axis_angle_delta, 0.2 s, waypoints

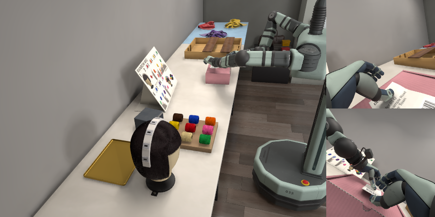R 522 -113 118, 55 51 -67, 74 8 67, 26, tips 13 19 104, 18 58 105, 3 58 105, -10 59 102. L 653 -92 102, 21 -72 -66, -90 11 -41, 41, tips 14 -13 105, 17 -65 105, 3 -66 105, -11 -66 102. Base. Camera 119 1557 769, 43 -74 -51, -88 -46 -8

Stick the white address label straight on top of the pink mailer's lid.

right position: -0.6 -0.2 0.1; rotation: 0.50 0.40 0.77 0.1; gripper: 2.6; thumb: 0.0 0.1 0.0; index: 0.0 0.0 0.0; middle: 0.0 0.0 0.0; ring: 0.0 0.0 0.0
left position: -0.1 0.2 -1.2; rotation: 0.97 0.23 -0.02 1.0; gripper: 5.4; thumb: -1.5 1.4 -0.3; middle: 0.0 0.1 0.0; ring: 0.0 0.0 0.0
base: 0.0 0.0 0.0
